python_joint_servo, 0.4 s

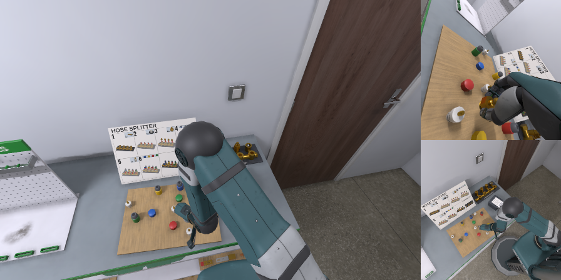R joints -39 54 134 -51 -17, 384 267 75, 22 -6 -97, 60 79 9, 24, tips 16 29 124, 24 67 125, 7 69 125. Torso joints 835. Base. Camera 20 172 928, 69 -1 -73, -2 -100 0
arm.servo_j([-0.679, 0.945, 2.332, -0.894, -0.303])
arm.gripper.move(0.024)
arm.move_thumb(0.016, 0.029, 0.124)
arm.move_index(0.024, 0.067, 0.125)
arm.move_middle(0.007, 0.069, 0.125)
torso.move(0.835)
base.move(0.000, 0.000, 0.000)

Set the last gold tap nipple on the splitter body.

arm.servo_j([-0.580, 0.685, 2.410, -0.714, -0.299])
arm.gripper.move(0.009)
arm.move_thumb(0.020, 0.065, 0.107)
arm.move_index(0.021, 0.049, 0.119)
arm.move_middle(0.006, 0.049, 0.116)
